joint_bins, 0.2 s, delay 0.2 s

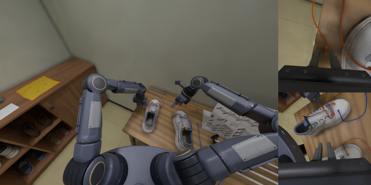R joints 67 47 85 105 -42 77 -16, 405 -234 995, -7 41 -91, 70 -62 -34, 13. L joints -10 64 22 82 -48 56 39, 501 -9 836, -1 1 -100, -29 -96 -1, 28. Torso joints 527. Base. Head 0 49. Camera 52 -1 1538, 66 0 -75, 0 -100 0

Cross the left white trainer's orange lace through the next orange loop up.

130 129 130 128 128 129 122 29 126 135 129 112 134 144 120 65 128 128 128 128 128 128
